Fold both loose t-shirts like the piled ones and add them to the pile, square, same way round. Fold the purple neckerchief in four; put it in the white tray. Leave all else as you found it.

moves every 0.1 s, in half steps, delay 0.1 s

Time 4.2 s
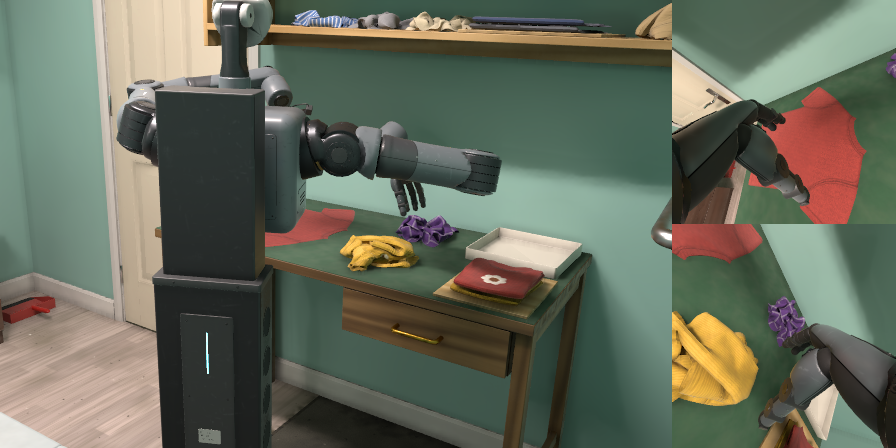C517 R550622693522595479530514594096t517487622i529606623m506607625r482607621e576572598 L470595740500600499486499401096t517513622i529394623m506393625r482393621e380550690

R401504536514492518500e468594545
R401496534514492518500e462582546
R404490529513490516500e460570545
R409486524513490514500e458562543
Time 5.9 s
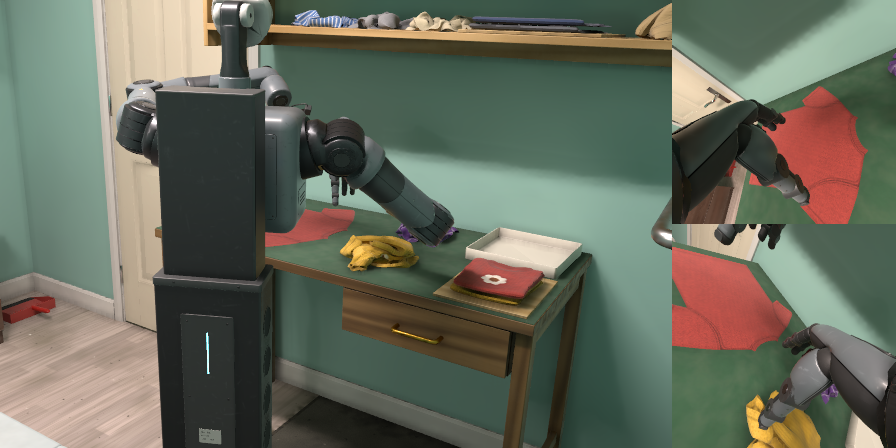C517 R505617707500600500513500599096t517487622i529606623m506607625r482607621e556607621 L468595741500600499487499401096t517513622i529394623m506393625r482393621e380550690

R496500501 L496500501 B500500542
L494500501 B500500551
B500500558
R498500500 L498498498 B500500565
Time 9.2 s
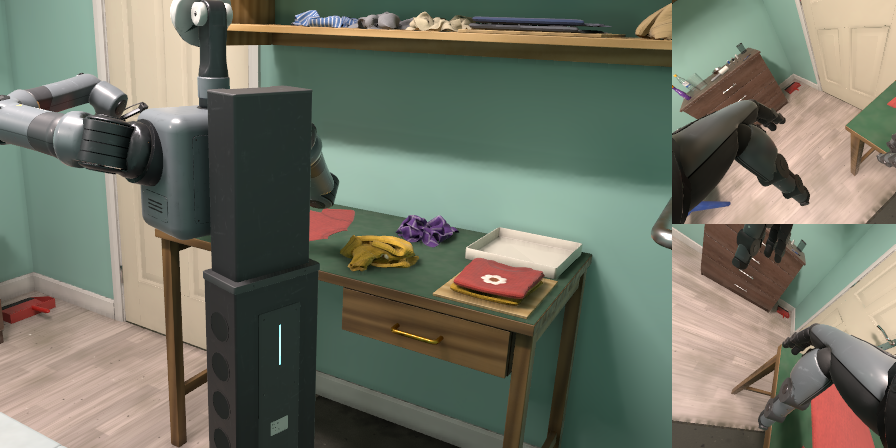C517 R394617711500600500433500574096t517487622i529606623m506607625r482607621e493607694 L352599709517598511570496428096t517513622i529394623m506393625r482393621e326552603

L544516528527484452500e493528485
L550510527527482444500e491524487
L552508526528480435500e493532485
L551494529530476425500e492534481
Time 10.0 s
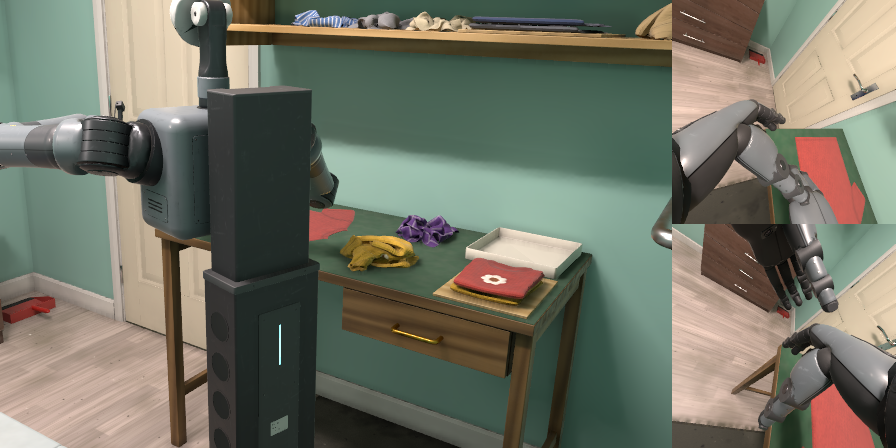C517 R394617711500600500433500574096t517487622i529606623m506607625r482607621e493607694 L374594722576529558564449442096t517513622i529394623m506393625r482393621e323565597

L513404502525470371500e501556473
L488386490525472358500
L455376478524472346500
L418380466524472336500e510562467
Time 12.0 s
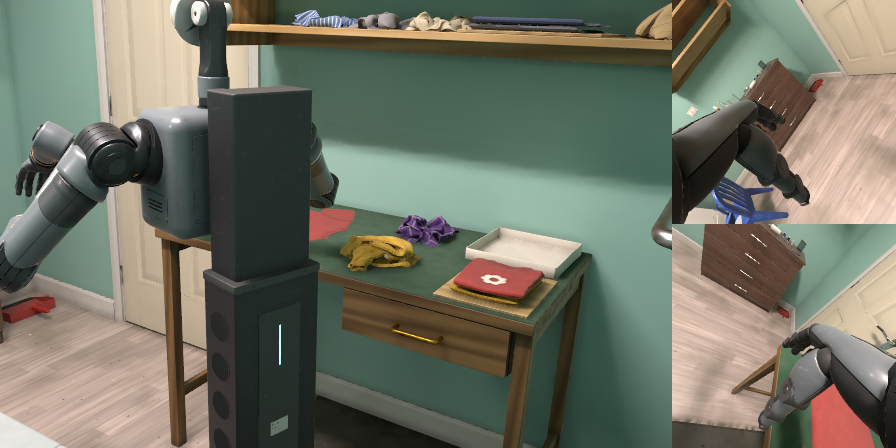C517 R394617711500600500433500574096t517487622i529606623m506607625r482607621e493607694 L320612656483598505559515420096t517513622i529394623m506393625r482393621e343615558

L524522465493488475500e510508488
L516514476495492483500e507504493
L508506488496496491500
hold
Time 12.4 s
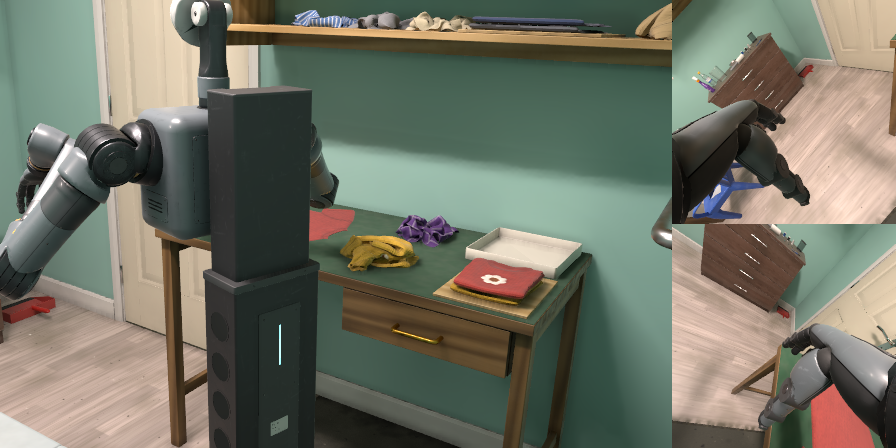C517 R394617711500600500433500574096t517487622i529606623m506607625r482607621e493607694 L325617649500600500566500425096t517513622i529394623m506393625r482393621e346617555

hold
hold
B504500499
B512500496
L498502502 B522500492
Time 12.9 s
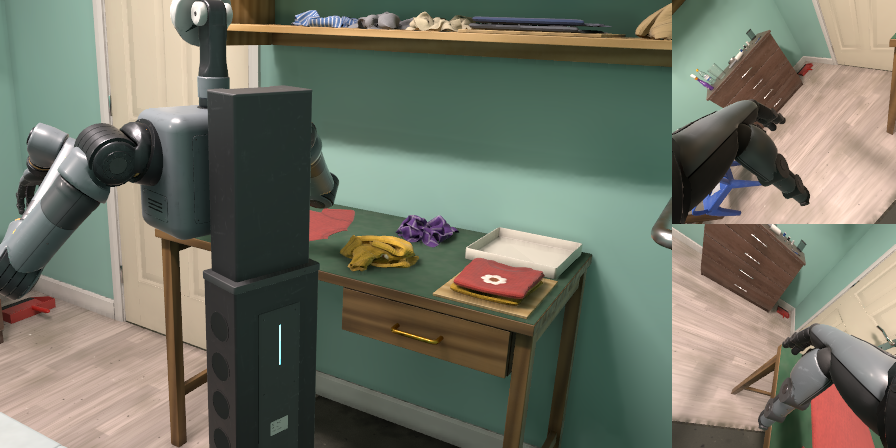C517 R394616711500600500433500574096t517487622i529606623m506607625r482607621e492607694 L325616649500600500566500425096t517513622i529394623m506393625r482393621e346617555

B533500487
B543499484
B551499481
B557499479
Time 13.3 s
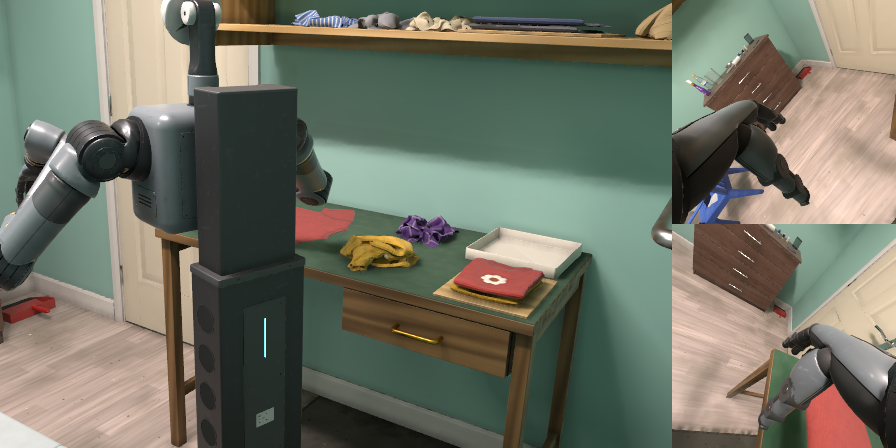C517 R389616722500600500435500576096t517487622i529606623m506607625r482607621e487607703 L318616663500600500564500423096t517513622i529394623m506393625r482393621e336617568

L500500502 B563499478
R500500502 B567498476
B568498476
B568498477
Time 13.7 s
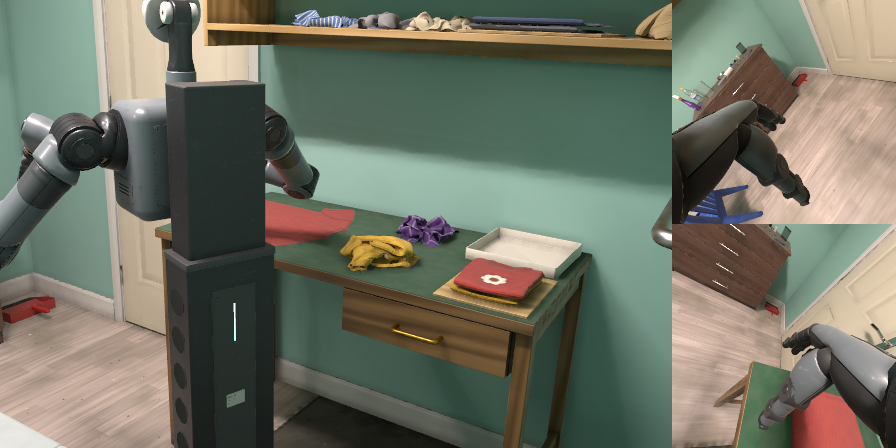C517 R381616746500600500441500580096t517487622i529606623m506607625r482607621e478607720 L307616691500600500559500419096t517513622i529394623m506393625r482393621e318617596

B566499478
B562499479
B556499481
B550499482
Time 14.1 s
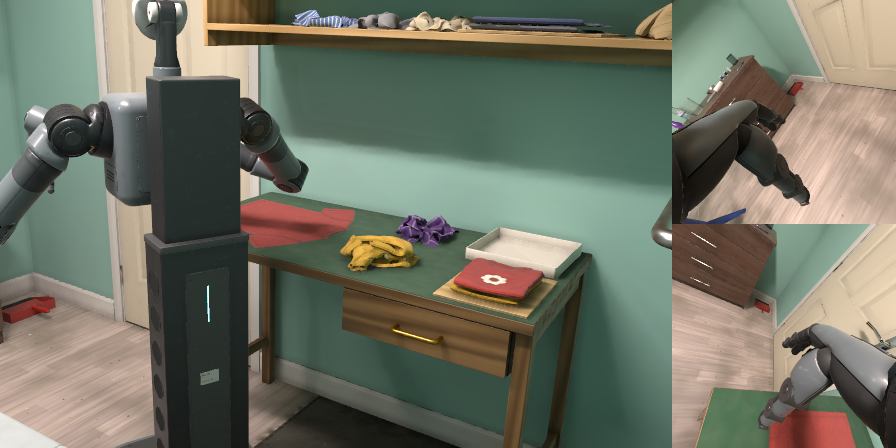C517 R375617773500600500446500584096t517487622i529606623m506607625r482607621e468607740 L296616723500600499553499415096t517513622i529394623m506393625r482393621e301617626

R502500498 B542499486
R505506507 B533500489
L502504510 B523500491
B511500496
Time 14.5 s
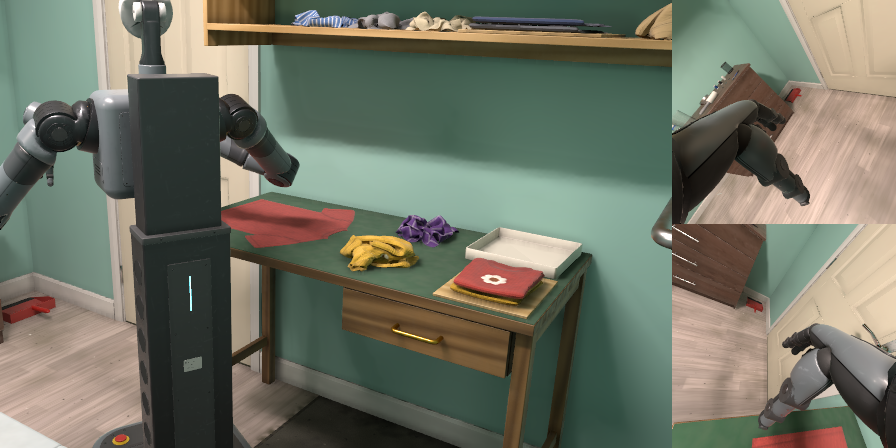C517 R370616789500600500450500587096t517487622i529606623m506607625r482607621e463607752 L290616743500600500549500413096t517513622i529394623m506393625r482393621e290617647

B503500496
B499500490
B499500480
L502504508 B499500468
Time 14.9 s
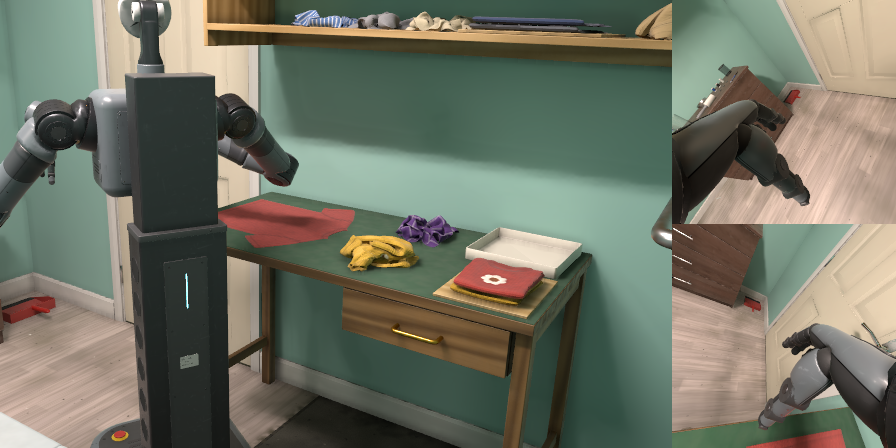C517 R371616791500600500451500587096t517487622i529606623m506607625r482607621e463607754 L290616747500600500548500412096t517513622i529394623m506393625r482393621e289617652

R502506508 B500500459
L501502504 B500500451
B500500444
B500500437
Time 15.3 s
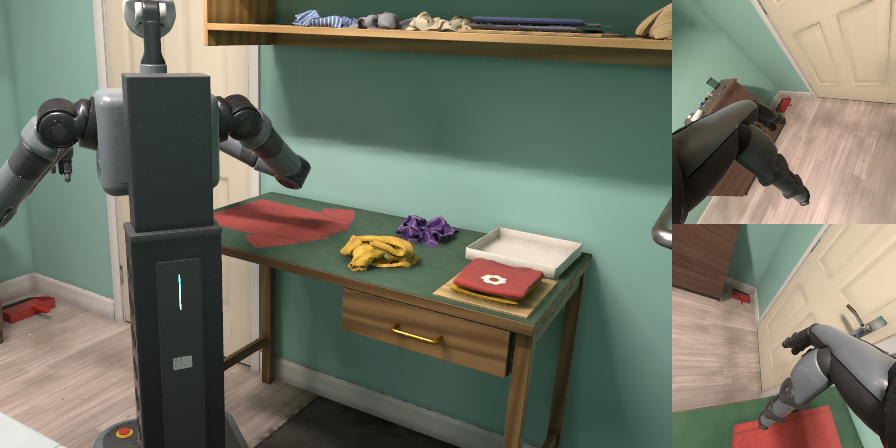C517 R386617794500600500462500592096t517487622i529606623m506607625r482607621e473607745 L300616759500600500537500407096t517513622i529394623m506393625r482393621e288617664

L501502504 B500500430
R501502504 B500500425
L500502502 B500500421
R495498495 B500500419
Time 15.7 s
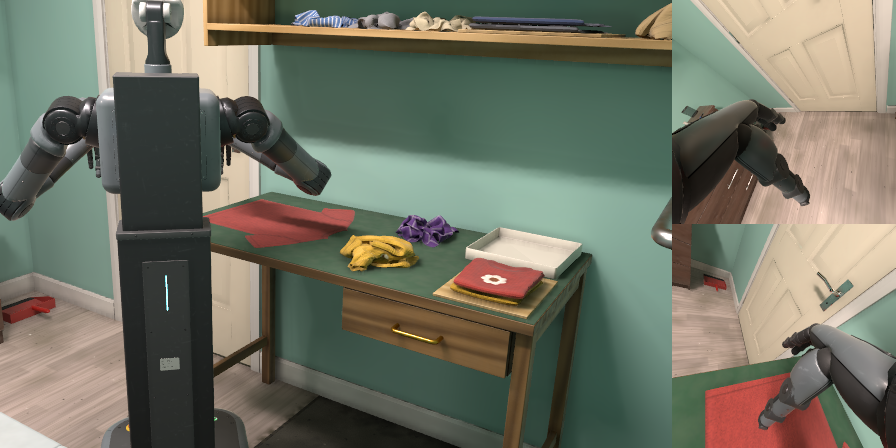C517 R414617793500600500481500598096t517487622i529606623m506607625r482607621e488607727 L323616776500600500518500402096t517513622i529394623m506393625r482393621e291617685

B500500418
B500500418
B500500419
B500500421
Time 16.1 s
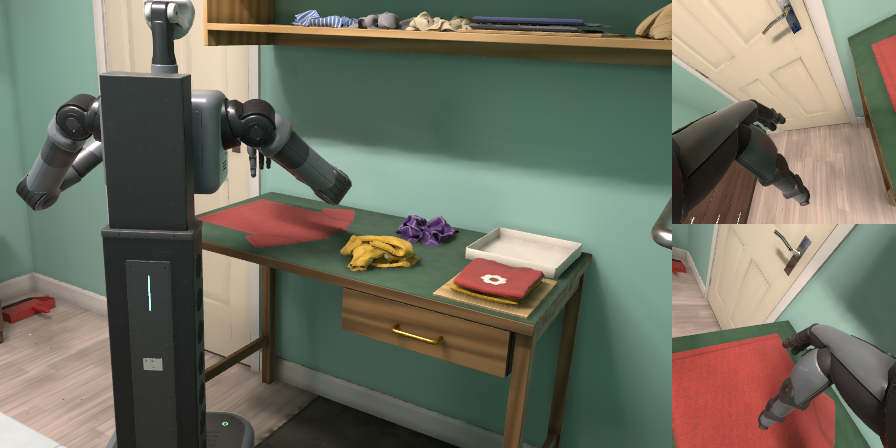C517 R444616784500600500505500600096t517487622i529606623m506607625r482607621e501607703 L351616789500600500494500400096t517513622i529394623m506393625r482393621e299617708

B500500425
B500500431
B500500437
B500500444
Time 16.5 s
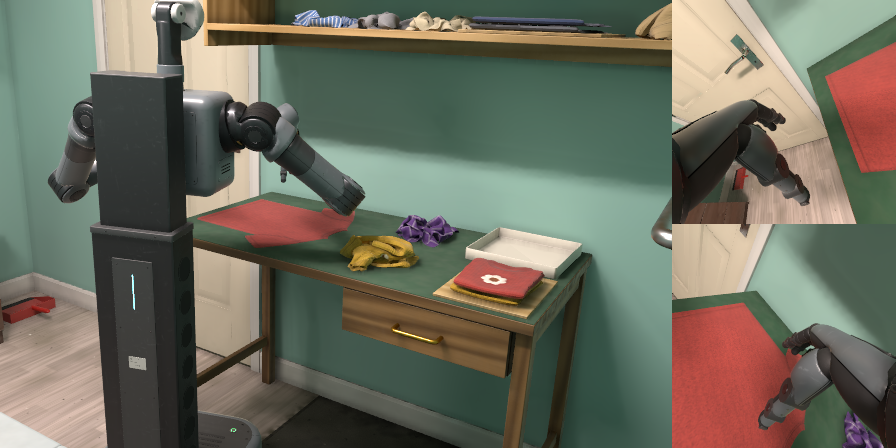C517 R470617770500600500527500596096t517487622i529606623m506607625r482607621e507607678 L382616796500600500472500404096t517513622i529394623m506393625r482393621e311617728

R496502503 B500500452
L496502501 B500500461
B500500470
B500500480
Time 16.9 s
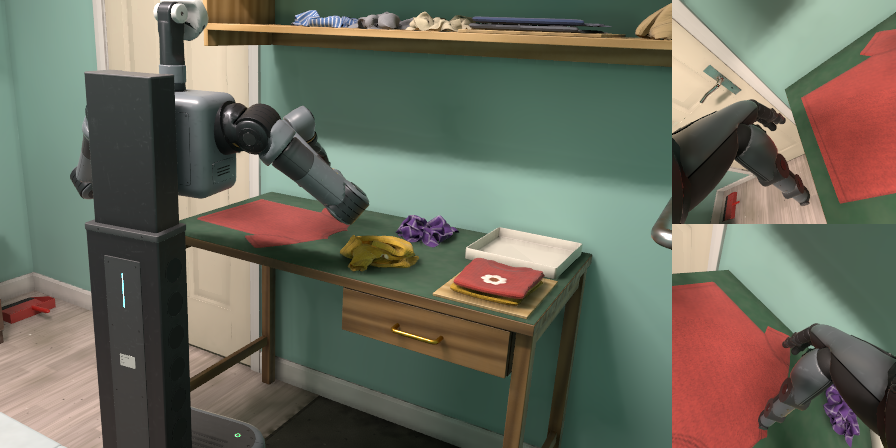C517 R485617757500600500541500591096t517487622i529606623m506607625r482607621e509607662 L401616796500600500458500409096t517513622i529394623m506393625r482393621e322617740

R495500503 B500500490
L494502501
hold
hold
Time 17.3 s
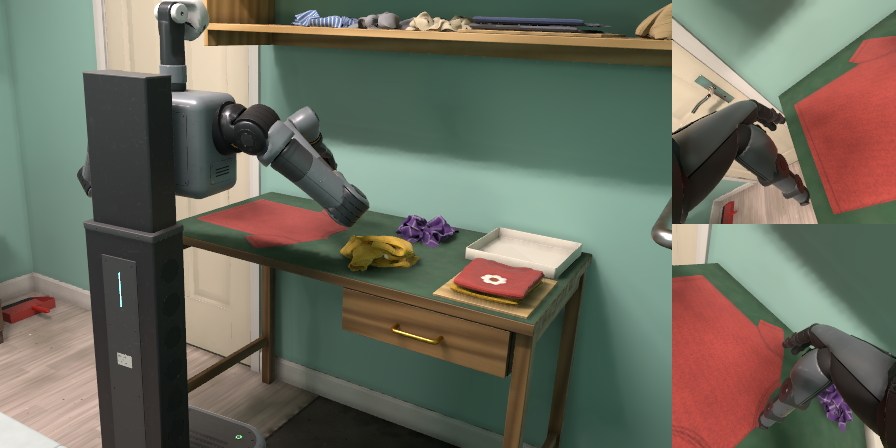C517 R489616754500600500545500589096t517487622i529606623m506607625r482607621e508607657 L406616796500600500454500411096t517513622i529394623m506393625r482393621e325617742

hold
hold
R498496500 L498496500
R498480500e500482492 L498482500e505482507
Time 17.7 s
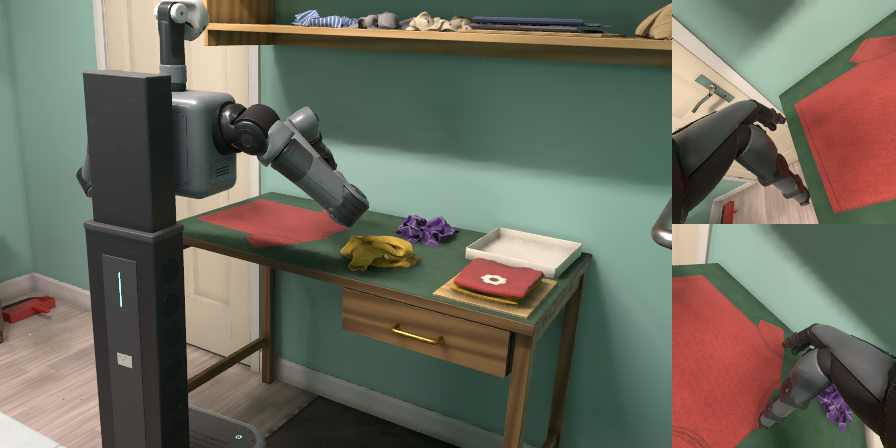C517 R488616754500600500545500589096t517487622i529606623m506607625r482607621e508607658 L406616796500600500454500411096t517513622i529394623m506393625r482393621e325617742

R498464502e500464492 L498466500e505464505
R496456503e500456490 L496458501e505456503
R496462501e500458488 L496464501e504458501
R498476500e499470486 L498476502e504468501
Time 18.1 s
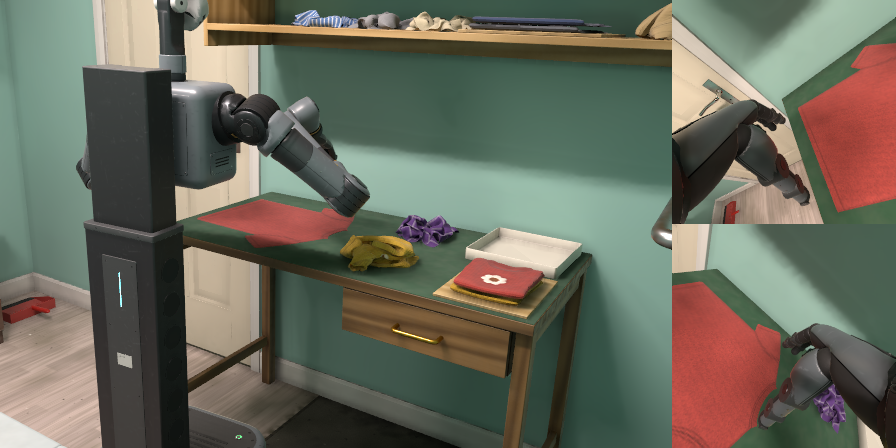C517 R488608754500600500545500589096t517487622i529606623m506607625r482607621e509601658 L406608796500600500454500411096t517513622i529394623m506393625r482393621e325611742

R498492500
L498502500
hold
hold
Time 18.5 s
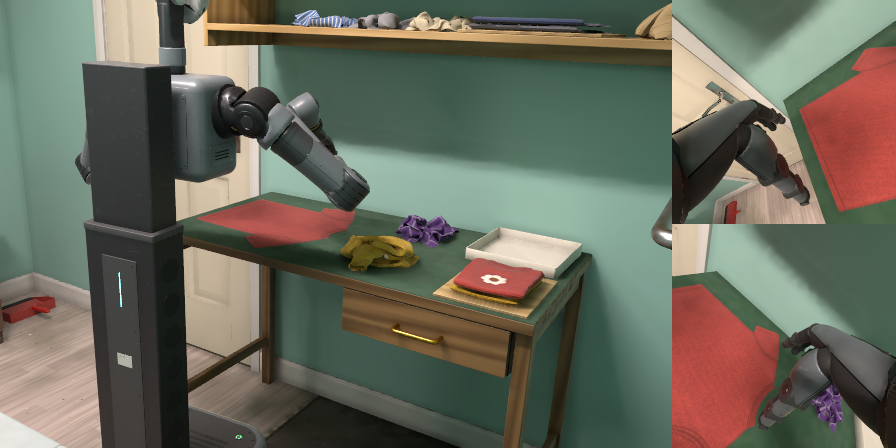C517 R488607754500600500545500589096t517487622i529606623m506607625r482607621e508597657 L406606796500600500454500411096t517513622i529394623m506393625r482393621e325607742

hold
R484514489500502500500t500504501i500496501m500496500r500496500 L495516497500502500500t500496501i500504501m500504500r500504500
R471530477500504500500t500509502i499491501m500490500r501490500 L495530493t500491502i499509501m500510500r501510500
R464538471500504500500t500510501i499489501m500488500r501488500 L492538489500504500500t500490501i499511501m500512500r501512500
R464536471500504500500t500512500i499488500m500488500r501489500 L492536489t500488500i499512500m500512500r501512500
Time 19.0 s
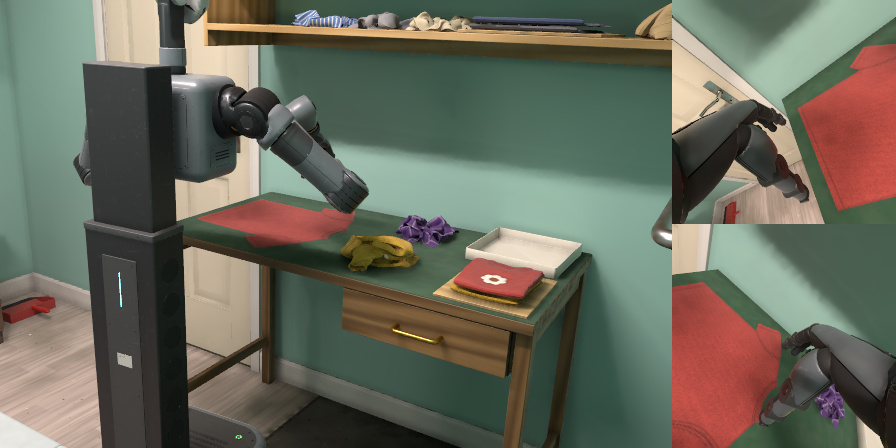C517 R486609752500600500546500589093t517492623i529601625m506602625r482602621e507599655 L405609795500600500454500411094t517508623i529399625m506398625r482398621e323608740

R464536473500504500500t500512500i499488500m500488500r501488500 L494536489500504500500t500489500i499512500m500512500r501512500
R466536472500504500500t500512500i499489500m500488500r501488500 L494538491t500488500i499511500m500512500r501512500
R466538472500506500500t500514500i499488500m500488500r501488500 L494538491500504500500t500486500i499512500m500512500r501512500
R466538472t500512500i499488500m500488500r501488500 L494538491t500488500i499512500m500512500r501512500
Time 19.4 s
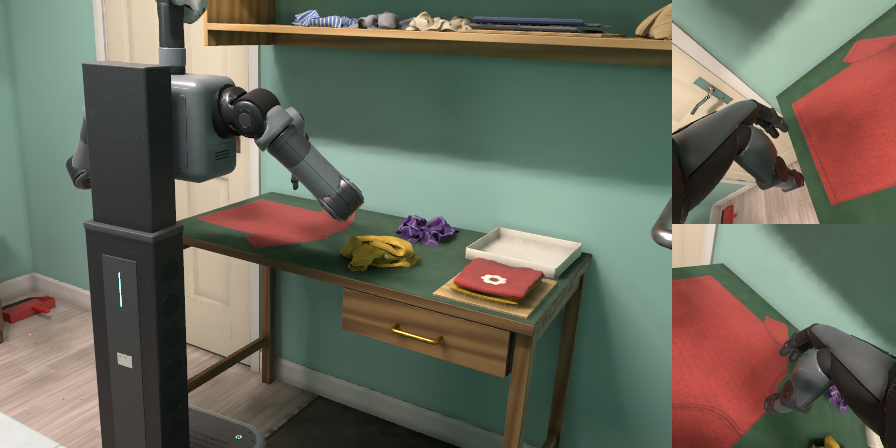C517 R478617745500600500549500587063t517506624i527585625m506587625r484586621e504602649 L404617793499600500451500413064t517494624i527415625m506414625r484414621e320609734

R464536473500504500500t500501500i500498500m500497500r501494500 L494536491500504498500t500494500i500502500m500506500r500505500
R466536472500504500500t500507499i500496499m500498499r500494500 L492536491t500494499i500504499r500505500
R466536472498506500500t500499500i500497500m500498500r500498500e478514464 L492538489500504500500t500501500i500503500m500502500
R466536472t500504500m500495500r500498500e476514464 L494538489t500497500m500503500
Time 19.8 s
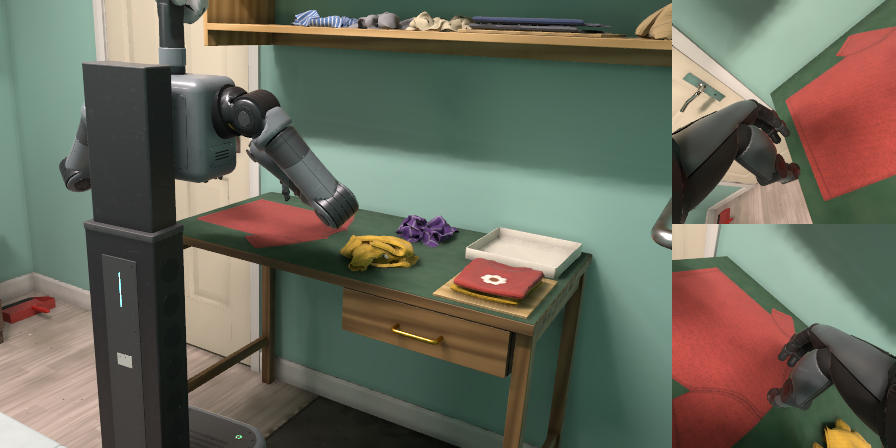C517 R471625739500600501552499586045t517516624i526577625m506578624r485576621e501605643 L404624791500600500449500414043t517483623i526423625m506424625r485424621e316609729

R466536472500504500500t500502500i500499500m500499500 L494536491500504500500t500493499i500504499m500503499
R466538472500504500500t501516497i499493498m500497499 L494538491t501480496i499510498m500506499
R466538472500504500500t500501500i500499500m500499500 L494538491500504500500t500499500i500501500m500501500
R466538472500504500500t500504500i500497500m500498500 L494538491t499506501i500497501
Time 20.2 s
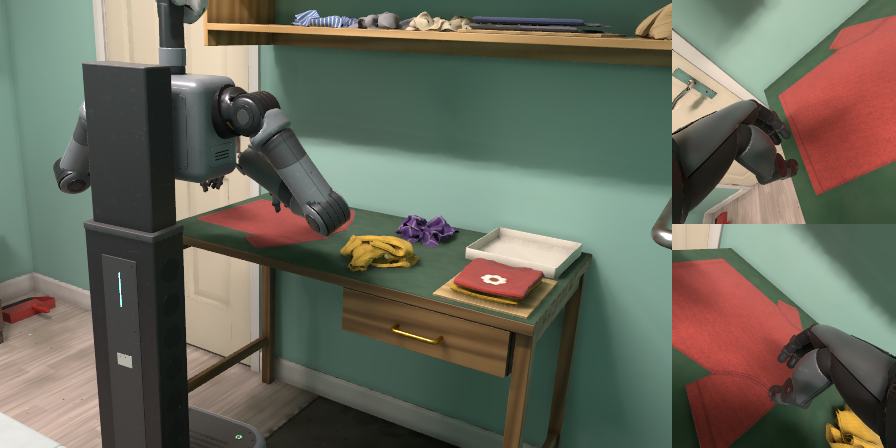C517 R464632732500600500554500584034t517522623i526572624m506575624r485574621e496608638 L403632788500600500447500415029t517474622i526430624m506428624r485426621e314610725

R466536472500506500500t499494501i500503501 L494536491500504500500
R464536473 L494536489
R464538471498504500500 L494536489500504498500
R465538470498504500500e491496473 L494538491
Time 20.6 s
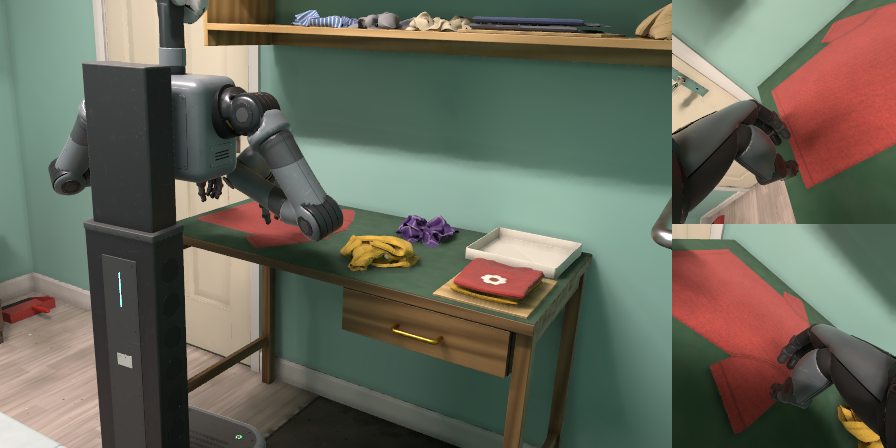C517 R457640726500600501557499582034t517522623i526572625m506573624r485574621e491609632 L402640786499600500445500417035t516479623i526428625m506427624r485426621e312610721

R466536472500506500500e491496475 L492538491500504500500
R468534474 L494534491
R478522484500502500500 L497522495
hold
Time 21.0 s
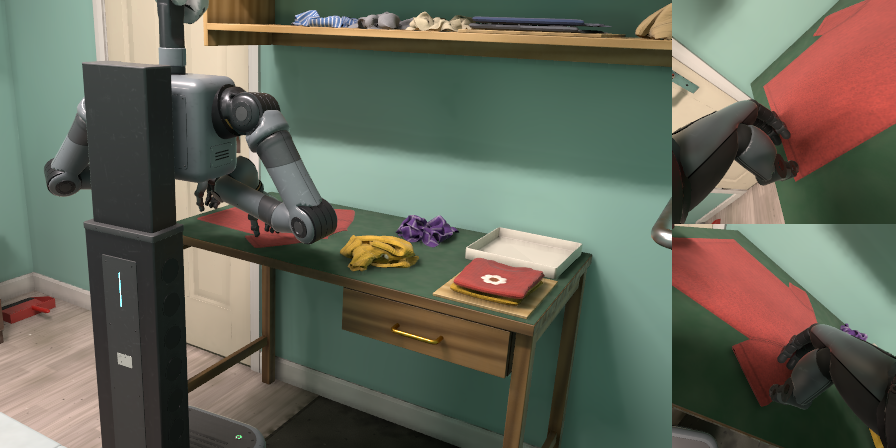C517 R450647720500600500560500580036t517520623i526573625m506573624r485574621e488610628 L401647784500600500442500418036t516480623i526427625m506427624r485426621e310609717

hold
R498502502
hold
hold
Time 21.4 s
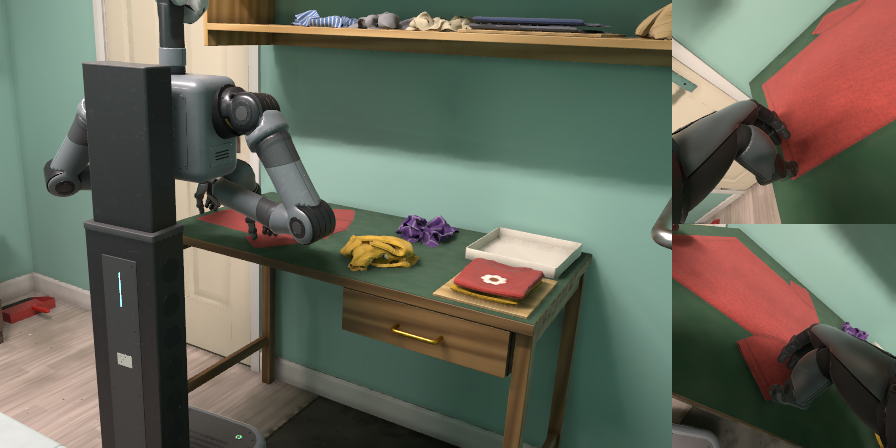C517 R449648719500600500560500580036t517520623i526573625m506573624r485574621e487610627 L401648784500600500442500418036t516480623i526427625m506427624r485426621e310609716

L496502501
R498502502
L496502503
hold
hold
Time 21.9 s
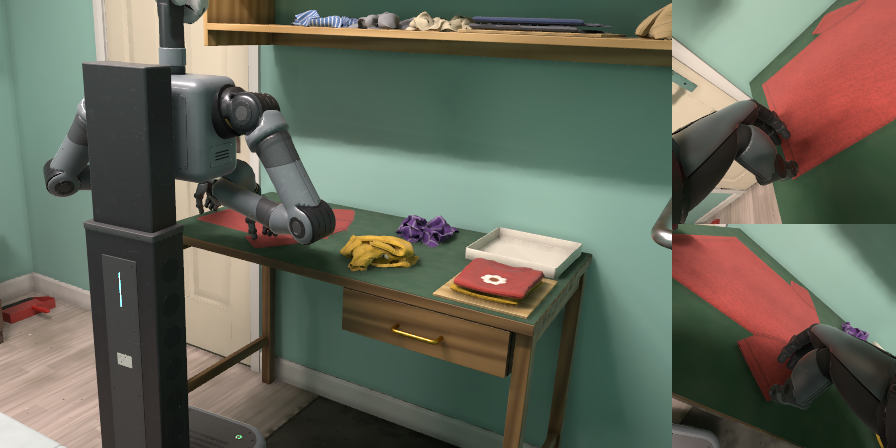C517 R449648719500600500560500580036t517520623i526573625m506573624r485574621e487610628 L401648784500600500442500418036t516480623i526427625m506427624r485426621e310609716

hold
R498510502 L498510500
R500516502 L498518500
R500520502 L498520500
R500518502 L498518500
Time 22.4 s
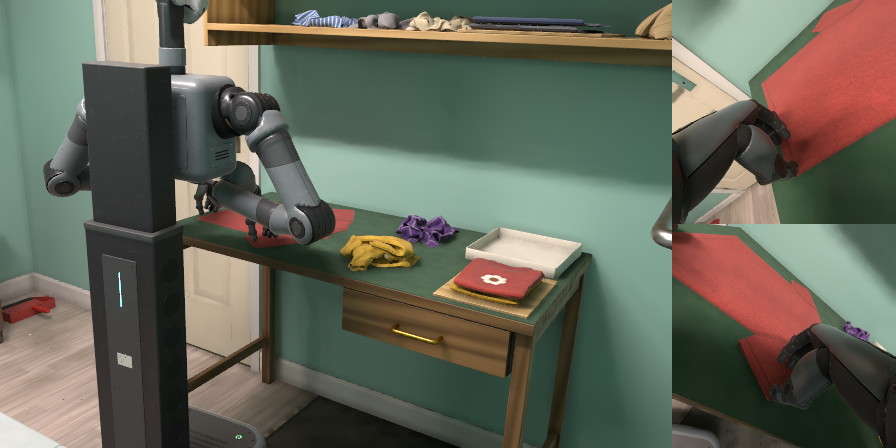C517 R450650719500600500560500580036t517520623i526573625m506573624r485574621e487610627 L400650784500600500442500418036t516480623i526427625m506427624r485426621e310610716

R500512502 L498514500
hold
hold
hold
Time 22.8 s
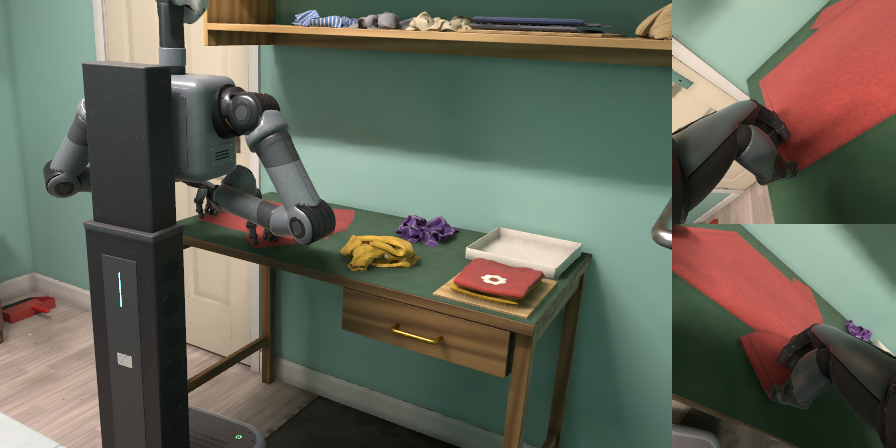C517 R450652719500600500560500580036t517520623i526573625m506573624r485574621e487610627 L400652784500600500442500418036t516480623i526427625m506427624r485426621e310610715

R498506502 L498506500
R498510502 L498510500
R498508500
R496504501
hold
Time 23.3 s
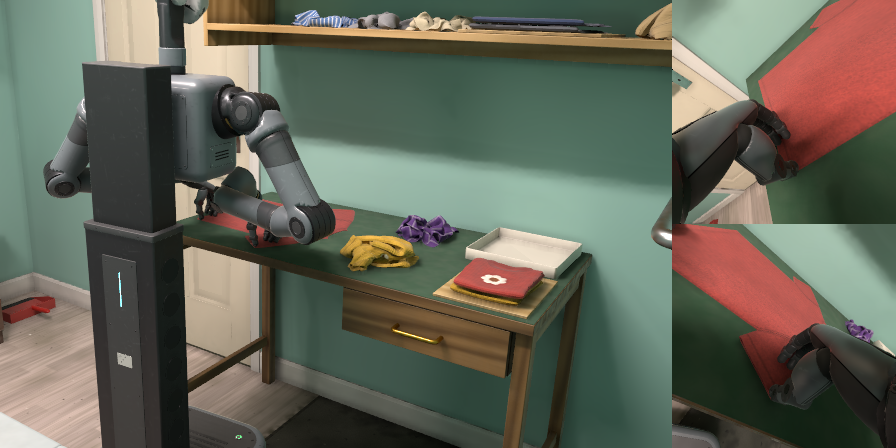C517 R450654720500600500560500580036t517520623i526573625m506573624r485574621e487610627 L401653784500600500442500418036t516480623i526427625m506427624r485426621e310610715

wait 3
Rt501500501
R498502500 L498504502i500499500
R498506500 L498508502
L498508500m500499500
L498508500m500498501
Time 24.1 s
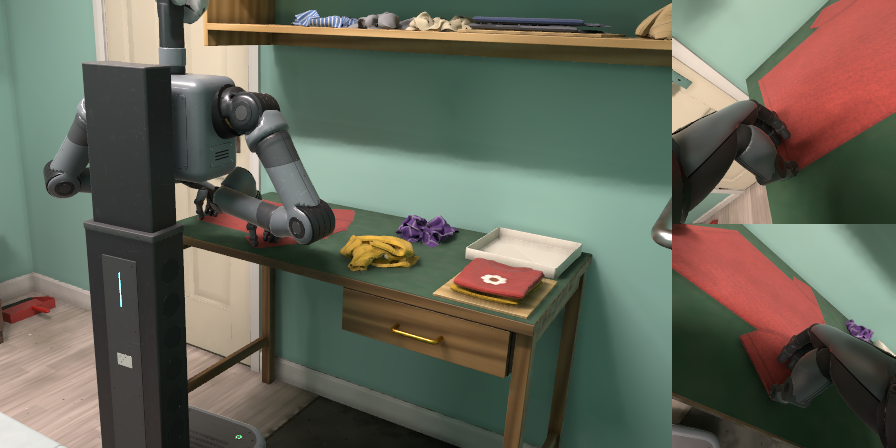C517 R450654719500600500560500580035t517521624i526573625m506573624r485574621e487610627 L401653784500600500442500418036t516480623i526428624m506428624r485426621e310610715

R498508502
hold
Rt501499500
Rt501502500i500499500r500495500 Lt501497500i500501500m500500501r500505500
Rt501507499i500496499m500499500r501494500 Lt501489498i500505499m500503499r501506500
Rt501512498i500494499m500498500 Lt502481496i499510498m500505499
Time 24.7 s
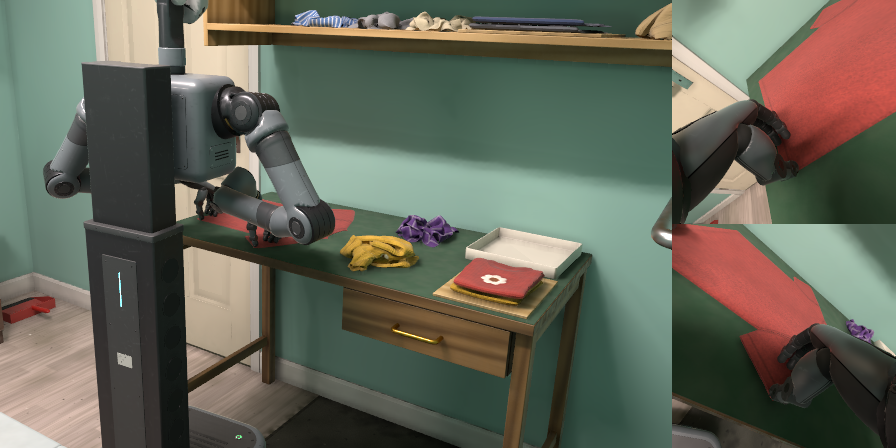C517 R450654719500600500560500580035t517521624i526573625m506573624r485573621e487610627 L401653784500600501442501418035t517479623i526428624m506428624r485427621e310610715

Rt501514497i500494499m500497500 Lt501482496i499511498m500506499r500503500
Rt502519495i499491498m500495499r500498500 Lt501484495i499511498m500507499r500503500
Rt502516495i499491498m500494499r500497500 Lt501492498r500504500
Rt501508498i500495499 Lt500500501i500502500m500504500r500505500
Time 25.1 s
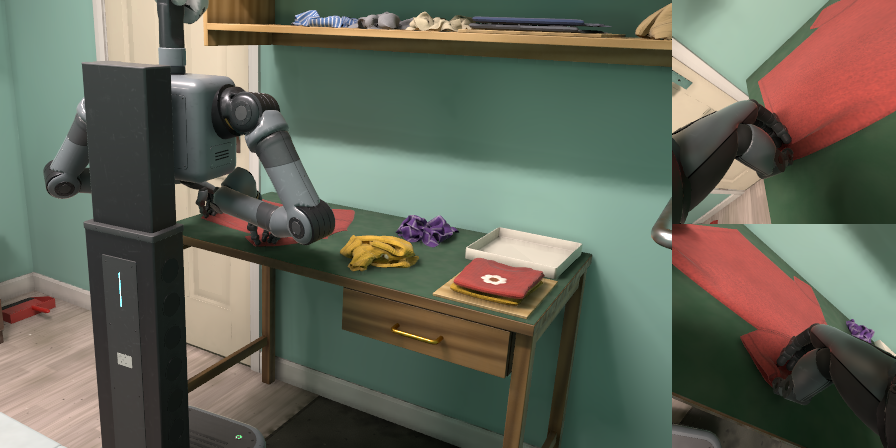C517 R450654720500600500560500580017t517534621i525566623m506570624r486567621e487610627 L401654784500600500442500418007t518459619i525439622m506433623r486433621e311610715

Rt500498501i500500501r500497500 Lt499506503i500499501r500504500
Rt499494503r500497500 Lt499506503r500503500
R498502500t499493503i500502501m500499501r500497500 Lt499507502i500497501m500500501r500501500
Rt499494502i500503501 Lt499509502i500495501m500498501r500497500
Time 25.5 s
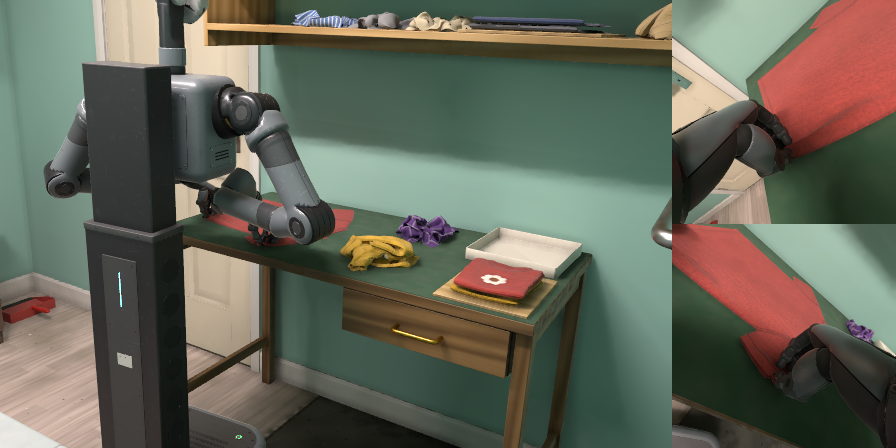C517 R450654720500600501560499580008t518539620i525561623m506566623r486564621e487610627 L401654784500600500442500418007t518461621i525440623m506436623r486438621e311610715

Rr500498500 Lt500510502i501493502m500497501r499494500
Rt499496501 Lt500508502
Rt500496501 Li500494502m500497501
Lt500500501i500496501m500498501r500502500
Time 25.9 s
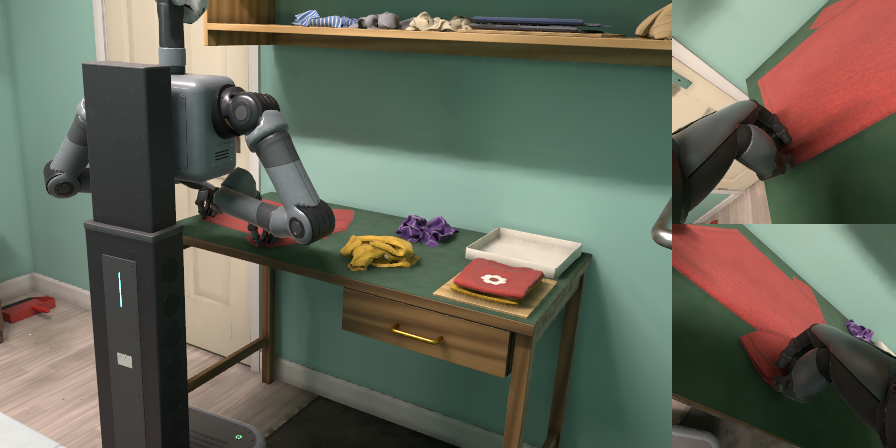C517 R450654720500600501560499580013t517535622i525563624m506566624r486561621e487610627 L401654784500600500442500418020t517471623i525437624m506435624r486434621e310610715

Rt500496501r500501500 Lt500499500i500498501m500500501r500502500
Ri500500501m500498501r500503500 Lt500497500i500500501m500502501r500503500
Rt500500501m500499500r500499500 Lt500494499i500501500m500501500r500505500
R498504500t501509498i500495499m500497499 Lt501485496i500506498m500503499
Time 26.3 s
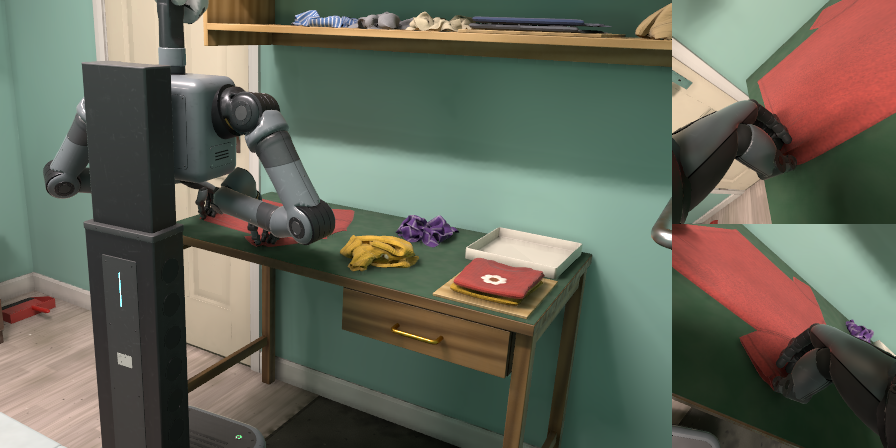C517 R450654720500600501560499580015t517533622i525563624m506566625r486562621e487610627 L401653784500600500442500418019t517471624i525437625m506435625r486436621e310610715

Rt502517495i499491497m500494498r500497500 Lt502480494i499509497m500505498r500504500
Rt501514496i499493498r500498500 L496506501t501487496i499507498m500504499
Rt501511496i500494498m500495499r500498500 Lt501488495i499507498m500505499r500502500
Rt500508497r500498500 Lt501490496r500502500
